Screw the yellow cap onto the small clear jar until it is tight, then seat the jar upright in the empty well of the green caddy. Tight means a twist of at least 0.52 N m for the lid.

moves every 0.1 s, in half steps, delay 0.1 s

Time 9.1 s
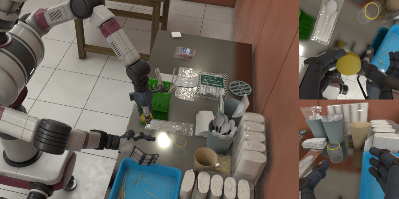C546 R521794466597524504504499400081t500449645i523548646m500548646r477548646e439722421 L512775494520597487518483403044t500531644i523484646m500469646r477478647e448675544

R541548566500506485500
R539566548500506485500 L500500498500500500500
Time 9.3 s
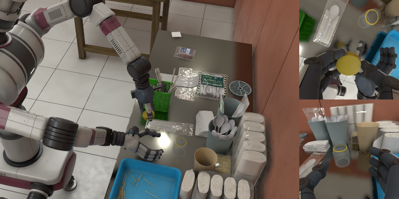C546 R526798474598519502502500400081t500449645i523548646m500548646r477548646e441730429 L513774494520597487519483403044t500531644i523484646m500470646r477478647e448675544

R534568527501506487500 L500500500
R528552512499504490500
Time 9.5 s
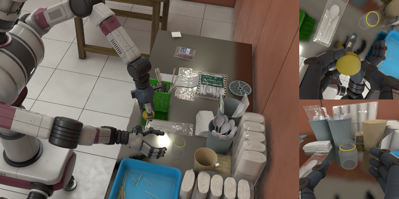C546 R530805478599514499499500400081t500449645i523548646m500548646r477548646e441740436 L513774494521597487519483403044t500531644i523484646m500470646r477478647e448675544

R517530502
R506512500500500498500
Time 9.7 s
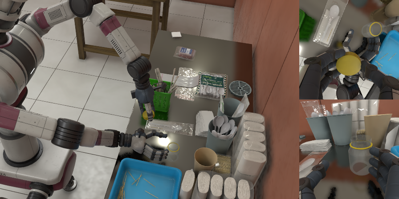C546 R533810479599511498498500400081t500449645i523548646m500549646r477548646e441745439 L513774494521597487519483403044t500531644i523484646m500470646r477478647e448675544

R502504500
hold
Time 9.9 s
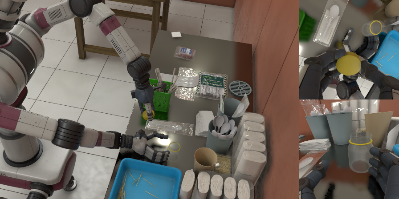C546 R533810479599511498498500400081t500449645i523549646m500549646r477548646e441745440 L513774494521597487519483403044t500531644i523484646m500470646r477478647e448675544

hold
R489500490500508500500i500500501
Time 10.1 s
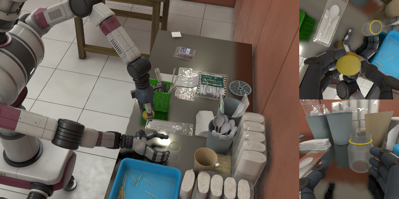C546 R533810479599511498498500400081t500449645i523549646m500549646r477548646e441745440 L513774494521597487519483403044t500531644i523484646m500470646r477478647e448675544

R483500482500516500500t500505499i500499500m500495500r500495500
R504500476500526500500t500506500 Li500508498r500517494
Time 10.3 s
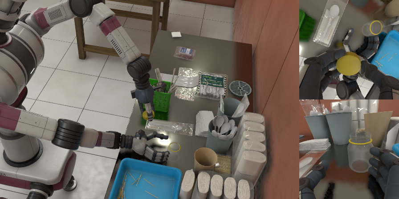C546 R532810478599511494494500400081t500450645i523550647m500549646r477548646e441745440 L513774494521597487519483403044t500531644i523484646m500470646r477478647e448675544

R529500476500532500500t500505500i500499500m500494500r500494500
R541500481500522500500i500501500m500495500r500495500
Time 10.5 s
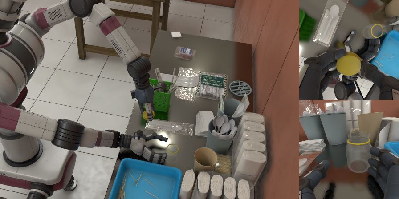C546 R533811475598511484484500401074t500453645i523548646m500545646r477545646e440748443 L513774494521597487519483403044t500531644i523484646m500470646r477478647e448675544

R538500488m500495500r500495500
R529498493500502500500t500501500m500495500r500495500
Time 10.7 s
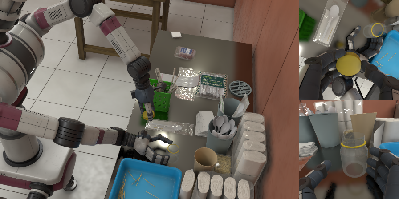C546 R537811473597511478478500402070t500454645i523549646m500542646r477542646e440750446 L513774494521597487519483403044t500531644i523484646m500470646r477478647e448675544

R517498496t500502500m500495500r500495500
Rt500504500m500495500r500495500
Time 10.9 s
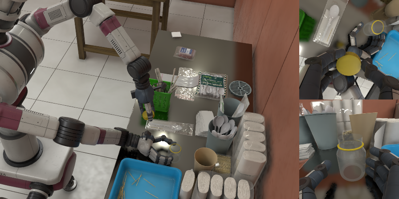C546 R540810472597511477477500403067t500455645i523549646m500540646r477539646e440750447 L513774494521597487519483403044t500531644i523484646m500470646r477478647e448675544

Rt500505500m500495500r500495500
Rm500495500r500495500
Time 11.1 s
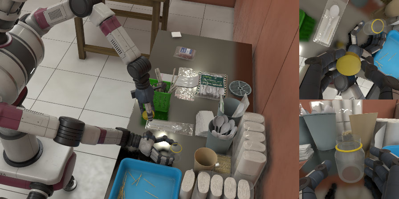C546 R540810472597511477477500403063t500456645i523549646m500537646r477537646e440750447 L513774494521597487519483403044t500531644i523484646m500470646r477478647e448675544

Rt500505500m500495500r500495500
Rt500505500m500495500r500495500
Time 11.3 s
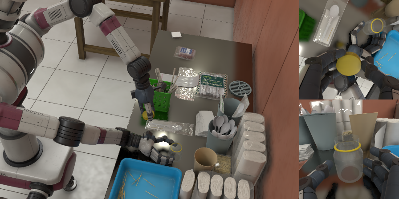C546 R540810472597511477477500403058t500459645i523549646m500535646r477534646e440750447 L513774494521597487519483403044t500531644i523484646m500470646r477478647e448675544

Rt500505500m500495500r500495500
Rt500500499m500499500r500495500
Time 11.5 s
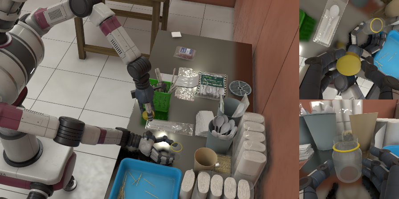C546 R540810472597511477477500403054t500461645i523549646m500532646r477532646e440750447 L513774494521597487519483403044t500531644i523484646m500470646r477478647e448675544

Rt500505499i500497500m500498500r500498500
Rt500514497i500492500m500494499r500494499
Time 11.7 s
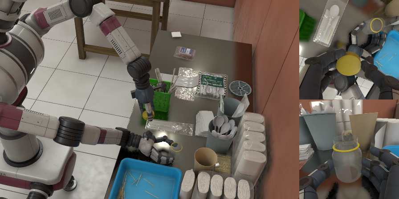C546 R540810472597511477477500403054t500460645i523549646m500532647r477530647e440750447 L513774494521597487519483403044t500531644i523484646m500470646r477478647e448675544

Rt500524495i500487500m500489498r500490498
Rt500525494i500488500m500487497r500488497
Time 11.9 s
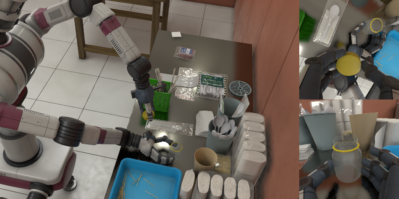C546 R540810472597511477477500403051t500463644i523545646m500532647r477531647e440750447 L513774494521597487519483403044t500531644i523484646m500470646r477478647e448675544

R497496503t500525494i500489500m500484497r500485497 L501504496500498502500
R487486507i500493499m500481496r500483496 L505508488504496507500
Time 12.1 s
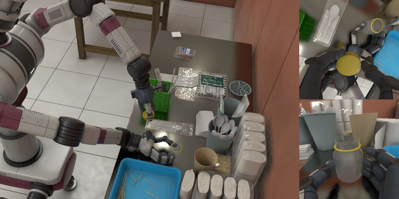C546 R540810472597511477477500403050t500465644i523537646m500533647r477532647e440750447 L513774494521597487519483403044t500531644i523484646m500470646r477478647e448676543

R471482516500494500500i500495499r500482496 L510518481507494513500
R453488524500488500500r500481496 L513526476508490516500
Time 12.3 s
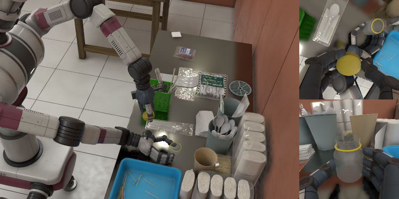C546 R538809474597511478478500402050t500466644i523535646m500533647r477532647e440747445 L514775493517598490521486403044t500531644i523484646m500470646r477478647e450680541

R438496530500484500500 L512534474511488520500
R432498534500484498500 L511540477512486522500
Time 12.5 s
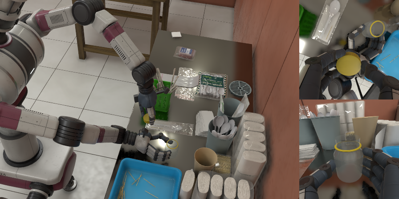C546 R533808477598511483483500401049t500466644i523534646m500533647r477531647e441744442 L515778490511599493526491404044t500531644i523484646m500470646r477478647e453687536

R432500534500484498500 L506538482509488518500
R434500533500484500500 L504530491505494511500
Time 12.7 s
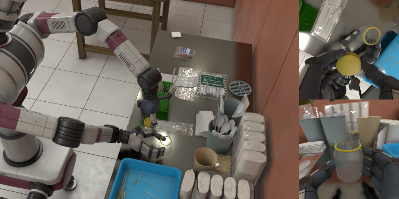C546 R525807480599511489489500401049t500465644i523534646m500533647r477531647e441742440 L515783488503600498531497405044t500531644i523484646m500470646r477478647e455697532

R443504529500486500500 L501518498503498503500
R457510525500490500500 L500510500i500506498
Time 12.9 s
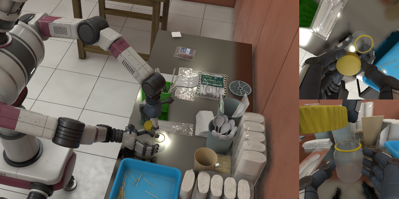C546 R518807484599511495495500400049t500465644i523534646m500533647r477531647e441741438 L516785487500600500533500406044t500531644i523485646m500470646r477478647e455700531

R471516516
R485514508
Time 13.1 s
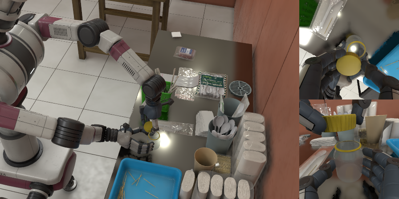C546 R514809486599511498498500400049t500465644i523534646m500533647r477531647e441742439 L516786487500600500533500406044t500531644i523485646m500470646r477478647e455700531

R497510503 L500498500
hold
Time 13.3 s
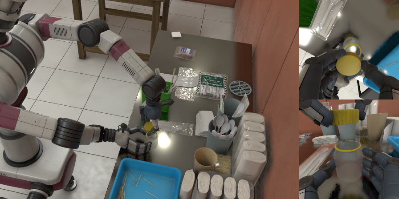C546 R513810487599511498498500400049t500465644i523534646m500533647r477531647e441743439 L516786487500600500533500406044t500531644i523485646m500470646r477478647e455700531

R500502500
hold
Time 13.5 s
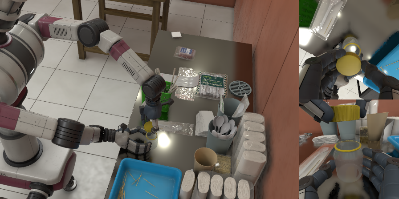C546 R513810487599511498498500400049t500465644i523534646m500533647r477531647e441743439 L516786487500600500533500406044t500531644i523485646m500470646r477478647e455700531

hold
L506508499
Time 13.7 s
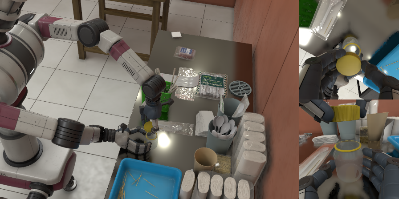C546 R513810487599511498498500400049t500465644i523534646m500533647r477531647e441743439 L516786487500600500533500406044t500531644i523485646m500470646r477478647e455700531

L511518495
L513528495
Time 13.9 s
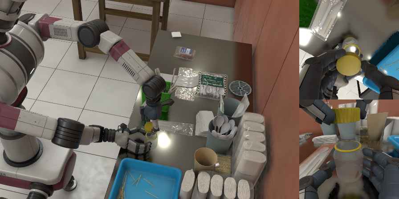C546 R513810487599511498498500400049t500465644i523534646m500533647r477531647e441743439 L517788487500600500533500406044t500531644i523485646m500470646r477478647e456703531

L511534495
L508532498
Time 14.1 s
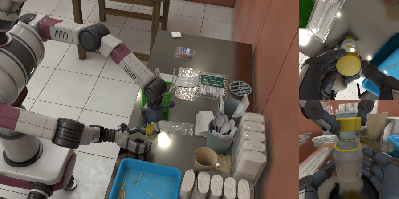C546 R513810487599511498498500400049t500465644i523534646m500533647r477531647e441743439 L518791486500600500533500406044t500531644i523485646m500470646r477478647e456707530

L504524499
R500502500502498500500 L500516500
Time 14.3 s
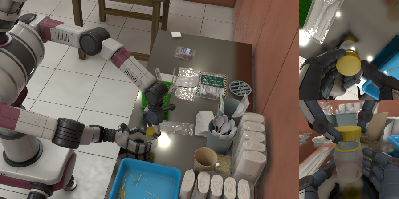C546 R513810487599511498498499400049t500465644i523534646m500533647r477531647e441743439 L518794486500600500533500406044t500531644i523484646m500470646r477478647e457710529

Ri500498500r500481495 L500516500500504500500
L501514498500520500500
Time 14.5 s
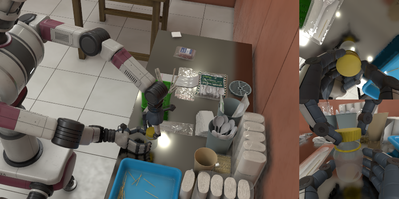C546 R513810487599510499499500400049t500465644i523534646m500533647r477531647e441743439 L518795486500600500532500405044t500531644i523484646m500470646r477478647e457711529

L501506498500544500500e506504509
L500502498500572500500
